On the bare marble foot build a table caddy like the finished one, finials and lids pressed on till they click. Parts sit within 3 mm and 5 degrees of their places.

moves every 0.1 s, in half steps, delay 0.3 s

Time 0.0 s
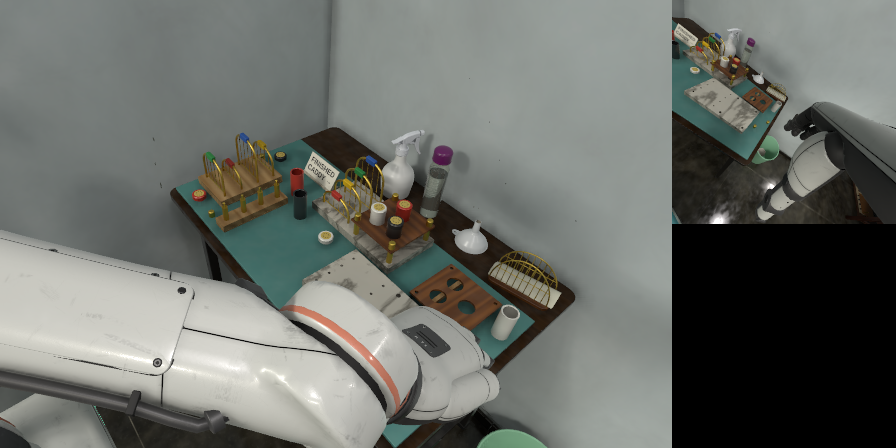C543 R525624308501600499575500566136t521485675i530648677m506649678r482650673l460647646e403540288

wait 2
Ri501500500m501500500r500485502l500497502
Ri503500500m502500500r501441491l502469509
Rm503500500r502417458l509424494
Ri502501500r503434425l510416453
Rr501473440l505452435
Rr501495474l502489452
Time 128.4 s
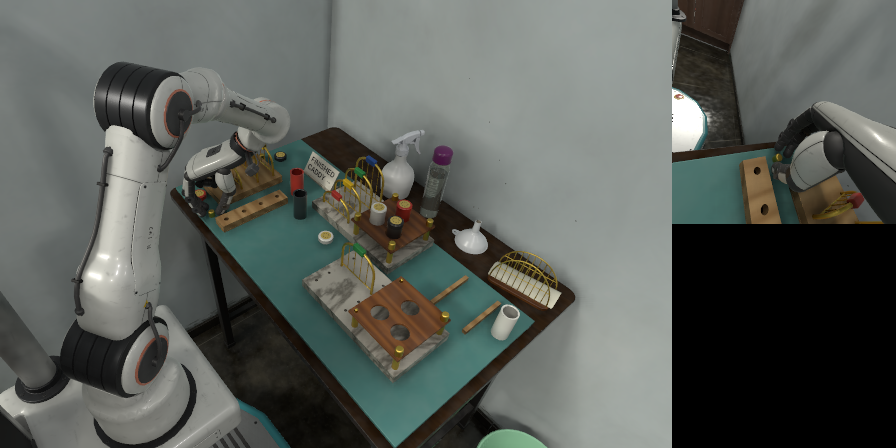C543 R434693465494600500400494502014t522550675i533586677m509585676r486557589l470556581e444578386

Rm500499502
Rm500498502
Rm500495500
Rm500494500
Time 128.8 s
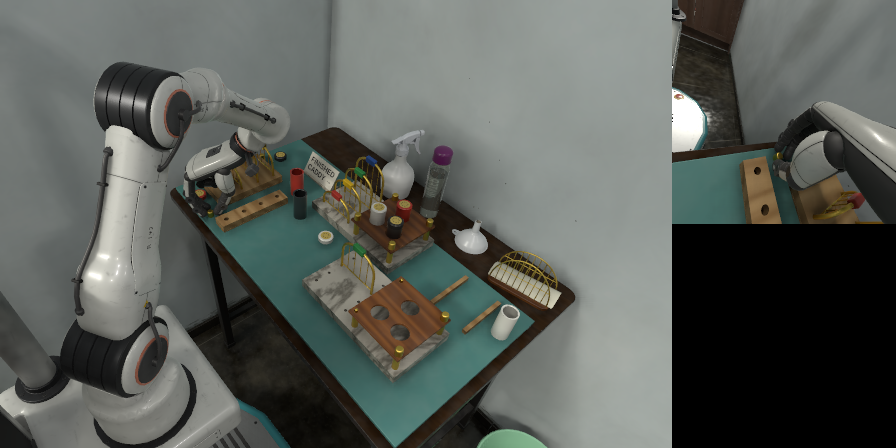C543 R434693465493600500400493502015t522548676i533588678m509582678r486557592l470555584e444578386

Rm500494500
Rt500501500i500499500m500499499
Rt500506499i500496499m500499498r500500497l500501497
Rt501511498i499494499m499497498r500500496l501500496
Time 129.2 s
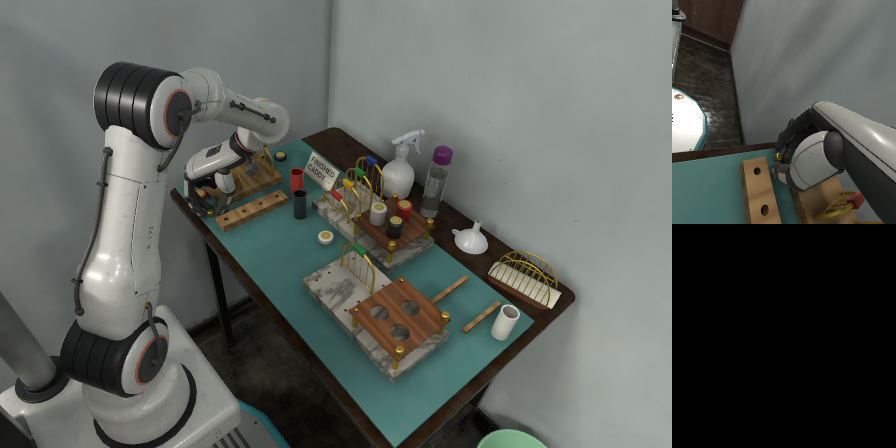C543 R434693465494600500400494502014t522547676i534589678m509575678r486557594l470555585e443578386

Rt501510497m499496498r500500496l501501496
Rt501507498i499496499r500500496l501501496
Ri499495499m500498500r500500496l501501496
Rr500501496l500501497
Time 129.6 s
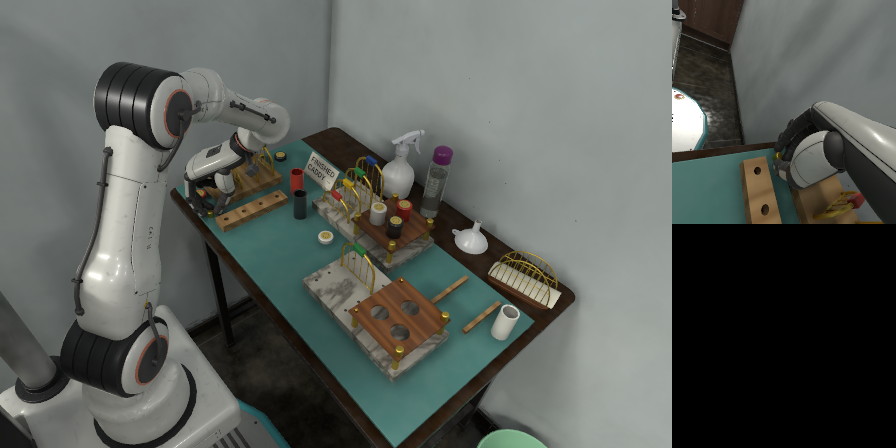C543 R434693465494600500400494502003t522554675i533585677m508572676r486557590l470556581e444578386

Rr499501496l500501497
Rt501506499i499494498m500498499r499501496l500501497
Rr500501496l500501497
Rr500501497l500501497
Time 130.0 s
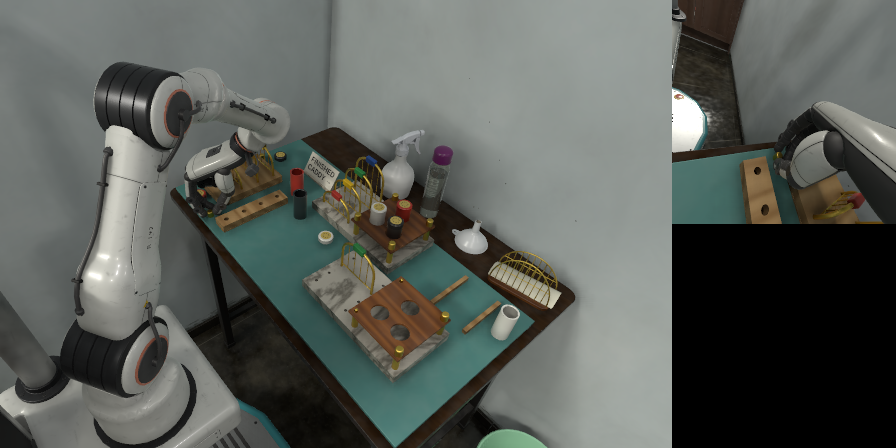C543 R434693465494600500400494502002t521554674i533585678m508570676r486558585l470557576e444578386

Rt501507498r500502498
Rm500498500l500501499
Rr499502499
Rt502507498i500494498r499502499
